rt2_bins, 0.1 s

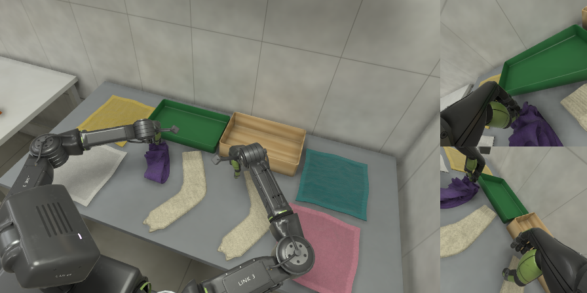R 579 -224 126, 0 1 -100, 88 47 1, 46, tips 15 16 125, 21 77 125, 4 78 125, -13 78 122, -27 80 109. L 645 124 78, 7 3 -100, -92 -39 -8, 0, tips 14 -41 124, 20 -51 126, 4 -50 126, -13 -47 122, -28 -49 109. Base. Camera -68 -357 972, 64 19 -74, 32 -95 3

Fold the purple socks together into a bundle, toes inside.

0 128 128 128 128 128 128 132 128 128 128 128 128 128 128 128 128 128 128 128 128 128 128 123 127 132 130 122 128 255 128 128 128 128 128 128 128 128 128 128 128 128 128 128 128 128 128 128
